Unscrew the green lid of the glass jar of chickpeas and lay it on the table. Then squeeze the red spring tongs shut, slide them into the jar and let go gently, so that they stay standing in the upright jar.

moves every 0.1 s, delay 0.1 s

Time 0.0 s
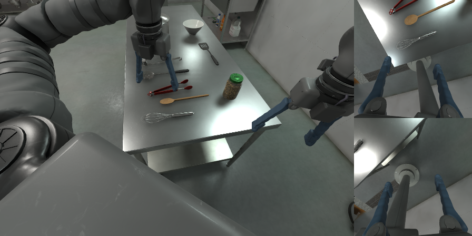C554 R572589299500600500595500470124e636533246 L481587348500600500596500470124e401544342

hold
R502503507503498499500 L507501503500499500500
R505509518507495498500 L518504508500498500500
R510517534514491496500 L534507516500496500500
R514524548520488495500 L548510523500495500500
R517528558525485495500 L557512528500493500500
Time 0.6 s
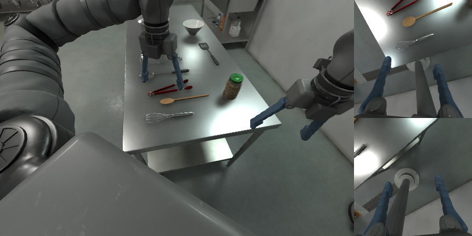C554 R574592306502600509597500476124e636534246 L488588351500600500596500473124e405545344

R518530562527484496500 L562512530500493500500
R518530564528483497500 L563513531501493500500
R518530564529483498500 L564513530501493499500
R518529564529483499500 L564513530501493499500
R517529564529484500500e507554481 L564513531501492499500e563508509
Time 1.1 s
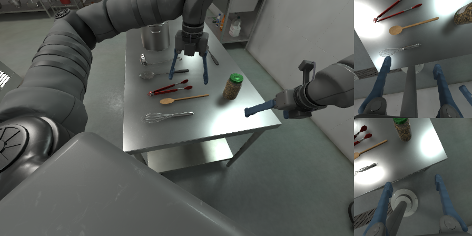C554 R581604331500590545600501499124e639546244 L512594364499600499598501483124e429545354

R516529564528484501500 L564513531501493499500
R515530563528484503500e500549487 L563514531501492499500
R514530563527484504500e497540494 L563514530501493499500
R512530562526485505500e494528504 L563515531501493499500
R509530563524487505500e489516518 L563516531501493499500
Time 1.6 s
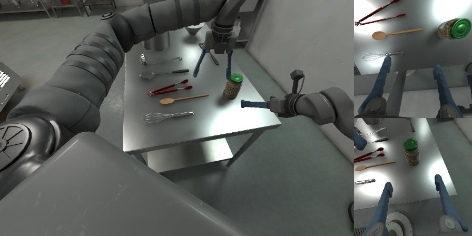C554 R586616357484567572598501522124e640565239 L538599377499600499600500493124e456547356

R505532562521488506500e484504534 L563517531501493499500
R500529558516491504500e479497545 L557520528501493499500
R495526552510495503500e474494549 L548523523502494499500
R492520542 L533525516
R491515531 L518524509
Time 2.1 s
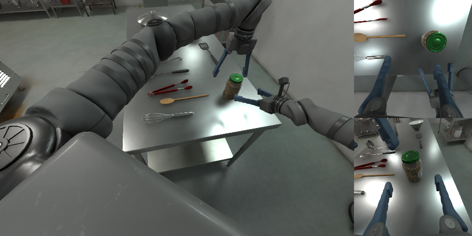C554 R587628379469548582594500535124e633567252 L559606387500600498600501502124e486549349

R494510520 L507519505
hold
hold
L500501500500500500500
R500500501
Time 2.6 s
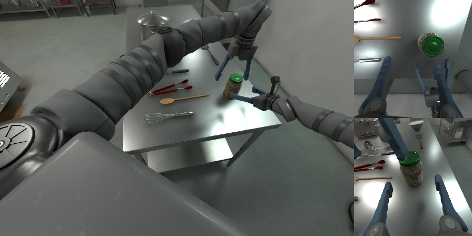C554 R584632387469547583594500535124e627567261 L564613390500600500600500503124e493552346

hold
hold
R498504507
R495508515
R491514524
R490517529
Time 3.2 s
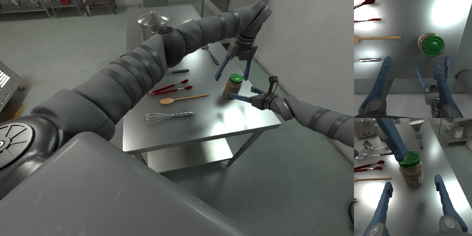C554 R583633390469547583594500535124e626567263 L564613390500600500600500503124e493552346

R489518532
R489518533
R489516531
R490515528
R493511523
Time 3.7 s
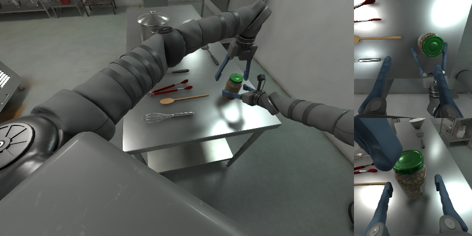C554 R579641403468547583593500535124e611566278 L564613390500600500600500503124e493552346

R495508517
R497505510
hold
R500501502
hold
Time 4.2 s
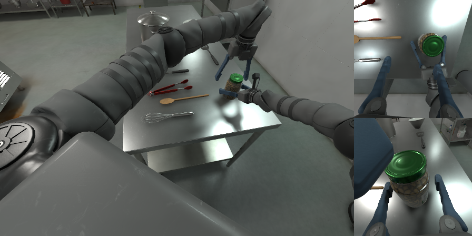C554 R577644408469547583594500535124e600568284 L564613390500600500600500503124e493552346

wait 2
R500500500500500500460
R500500500500500500460
R500500500500500500460
hold
R500500500500500500460
R500500500500500500460
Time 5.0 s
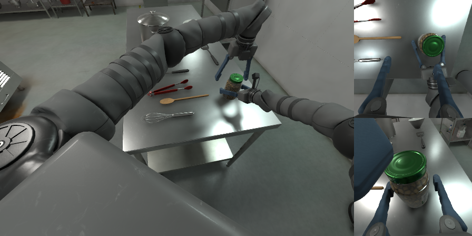C554 R577644408469547583594500535103e600568284 L564613390500600500600500503124e493552346

R500500500500500500460
R500500500500500500490
R498498498500500500490
R494495493500500500490
R486494486
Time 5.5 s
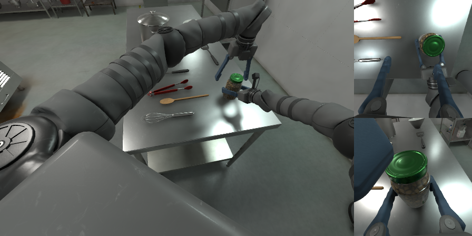C554 R577644408469547583594500535082e600568284 L564613390500600500600500503124e493552346

R478493478
R472495471500499500500e537538461
R470495467
R474496470
R480499478
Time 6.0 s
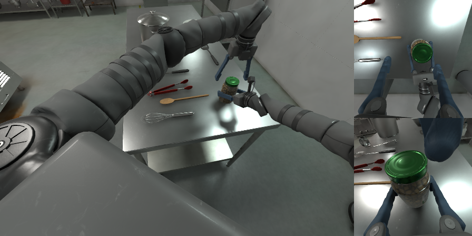C554 R568643399469548582594500535082e612577273 L564613390500600500600500503124e493552346

R488503487
hold
hold
R499500499
hold
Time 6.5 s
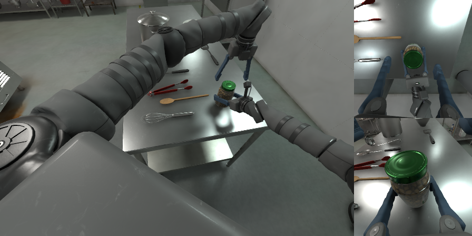C554 R563644393469547583594500535082e615587266 L564613390500600500600500503124e493552346

hold
L500508499500500500468
L500517499
L500526499
L500528500
L500525499
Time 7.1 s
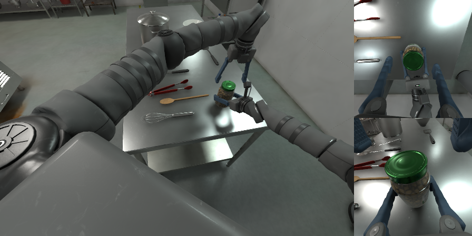C554 R563644393469547583594500535082e615587266 L564616389500600500600500503117e493555346

L500519499
L500511499
L500505500
hold
hold
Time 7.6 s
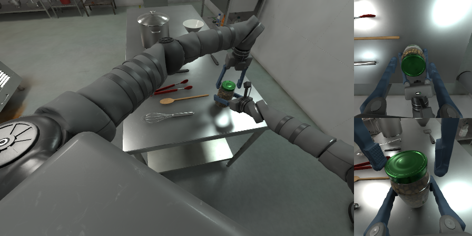C554 R563644393469547583594500535082e615587266 L564624389500600500600500503092e492559346

hold
L500500500500500500460
L500500500500500500460
L500500500500500500460
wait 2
L500500500500500500460
L500500500500500500490
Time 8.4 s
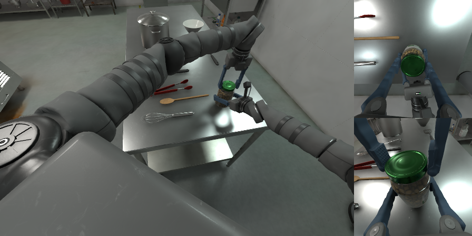C554 R563644393469547583593500536082e615587266 L564624389500600500600500503070e493559346

L500500500500500500490
L500500500500496500490
L500500500500490500500
L500500500500478500500
L500500501500465500500
L500500501500451500500e500507499
L500499501500440500500
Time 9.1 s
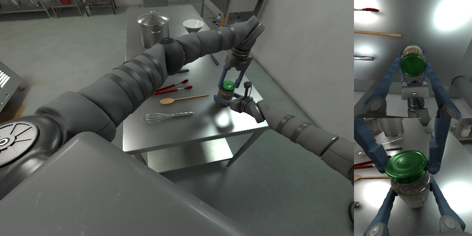C554 R563644393467547582593500538082e615585267 L564624389500600500598500520070e493559346

L500499501500432500500
L500499500500429500500
L500499500500428500500e499499501
L500499500500428500500e499498501
L500499500500428500500e499497501
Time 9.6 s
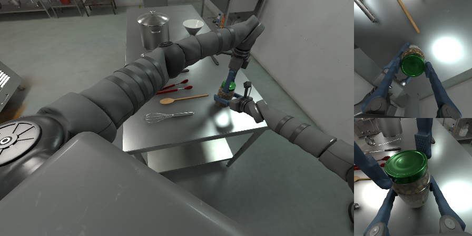C554 R563644393469547582594500535082e615587266 L564624389500600500544500590070e493561345

L500499500500428500500e500499500
L500499500500428500500
L500499501500428500500e500499500
L500499501500428500500
L500499501500428500500
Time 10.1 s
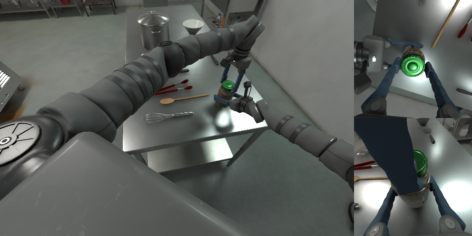C554 R563644393469547582593500536082e615586267 L564624389500600500447500585070e493561346

L500499501500428500500e500499500
L500499501500428501500e500498500
L500499501500428501500e501497500
L500499501500428501500
L500499501500428500500
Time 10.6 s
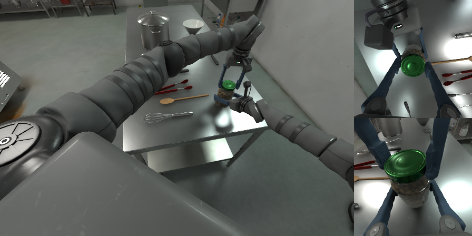C554 R563644393469548582593500536082e615586267 L564624389500600500400500500070e493561346

L499499501500428500500e499500500
L499499501500428500500e499498501
L499499501500428500500e500497501
L499499501500427500500e500499500
L499499501500427501500e500498500
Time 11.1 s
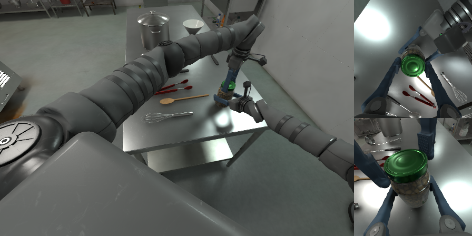C554 R563644393469547582593500536082e615586267 L564624389500600500447500415070e493561346

L499499501500433500500
L500499501500443500500
L500498500500459500500
L500497500500476500500
hold
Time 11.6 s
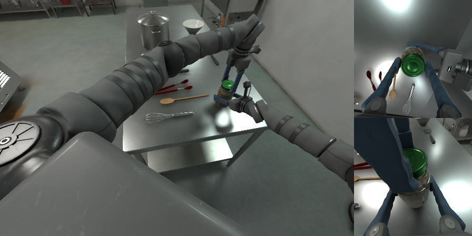C554 R563644393469547582593500536082e615587266 L564623389500600500532500405070e493561346

hold
L499499500
hold
hold
hold
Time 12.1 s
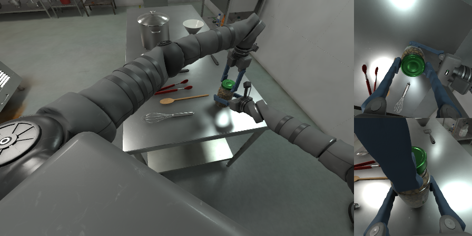C554 R563644393469547582594500535082e615587266 L564623389500600500541500409070e492561346

L500493500
R501499500 L500486500
R505496504 L500479500
R509493509 L500477500
R516492519 L500478500
R521493527 L500482500
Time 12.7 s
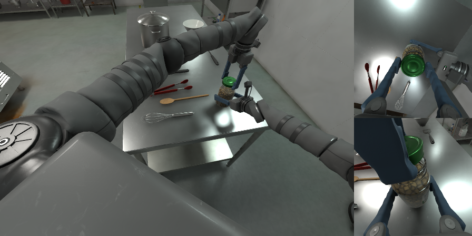C554 R564643394469547582594500535082e615585267 L564617389500600500541500409070e492558346

R528497532 L500489499
R532499533e463450544
R530500528500501499500e462467536
R522501520e469486524
R511503511
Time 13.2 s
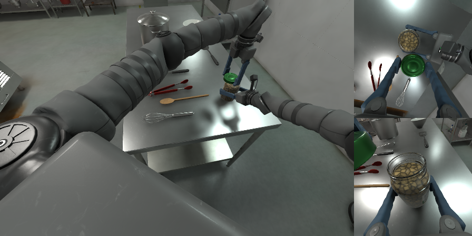C554 R574643406468546583593501536082e604568281 L564613389500600500541500409070e492555346

hold
hold
L500500500
hold
hold
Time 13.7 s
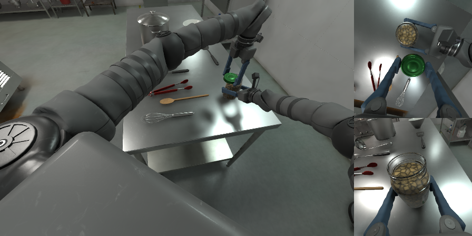C554 R577644409469547583594500535082e599568285 L564612389500600500541500409070e492555346

hold
hold
R500501500500500500526 L496497498
L489496496
L473502492
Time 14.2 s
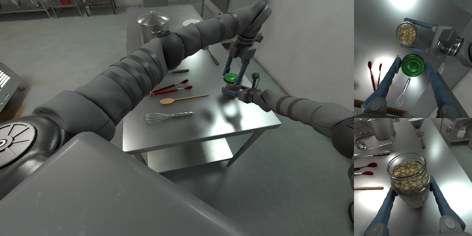C554 R577644409469547583594500535082e599568284 L563612389500600500541500409070e492555347

L459514487499501500500
L452529485
R500499498 L454539485
R504495490 L465550488499501501500
R508489478 L475557491
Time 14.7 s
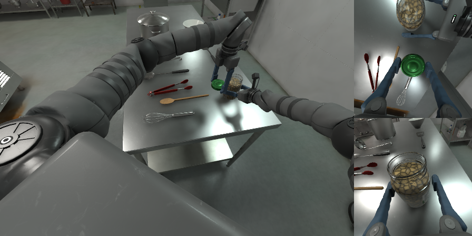C554 R577644408469547583594500535108e600568284 L548621384501600500540500408070e472562353

R513481464 L486562494
R517473452 L493563497
R519468445 L498557499
R521465442 L500548500
R523466442 L500536500
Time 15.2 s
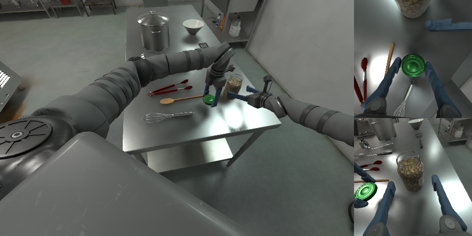C554 R582637395470547583594500534108e620567269 L543643382500600500539500408070e465577352

R525469442e542481442 L500527500
R531474444 L500518500
R537479448 L500512500
R541488456
R540494465 L500503500
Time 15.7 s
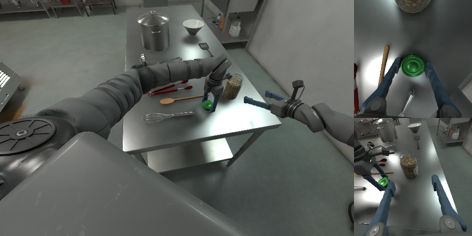C554 R596623370470547583594499535108e638561245 L543654382500600500539500408070e466583349

R534499476
R526501484
R516501491
hold
hold
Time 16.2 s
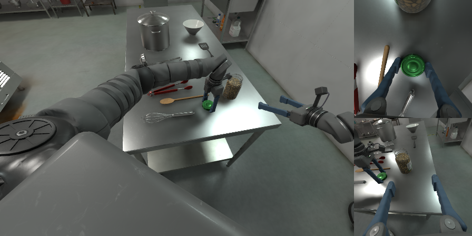C554 R608622362469547583594500535108e642549238 L543654382500600500539500408070e467583349

hold
hold
hold
L500500500
hold
hold
hold
L500500500500500500516
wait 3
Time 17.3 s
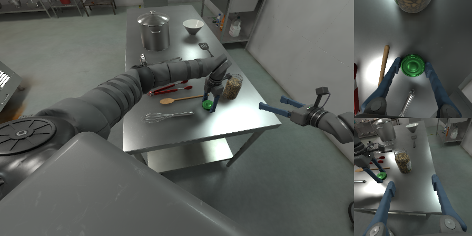C554 R608623362469547583594500535108e642549238 L543654382500600500539500408070e467583349

hold
hold
hold
L500492500
L500481500
L498463501500500499500
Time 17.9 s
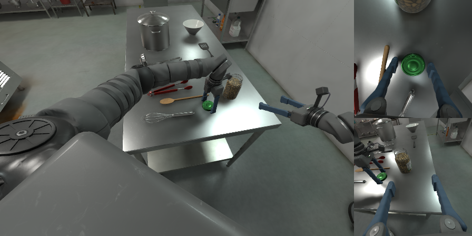C554 R608623362469547583594500535108e642549238 L543654382500600500539500408086e466583349

L494449503501500498500
L482447509502500495500
L468453516503500492500
L454466523504500488500
L446477527505501486500
